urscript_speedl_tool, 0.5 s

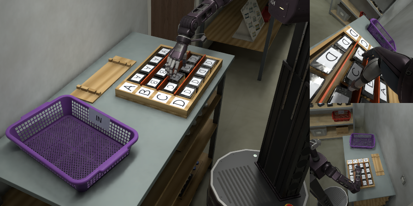R 110 842 1335, 0 100 0, -52 0 -85, 81, tips 13 -12 103, 18 90 104, 3 91 105, -11 91 102, -23 89 85. Base. Camera 924, 0 61 79, 100 -1 0

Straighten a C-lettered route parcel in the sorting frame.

speedl(in_tool([-0.001, 0.000, 0.027, 0.01, -0.01, 0.00]), a=5)
rq_move(69)
set_thumb([0.000, 0.034, 0.003])
set_index([0.000, -0.023, 0.002])
set_middle([0.000, -0.019, 0.000])
set_ring([0.000, -0.015, 0.000])
set_little([0.000, -0.012, 0.006])
set_base([0.000, 0.000, 0.000])
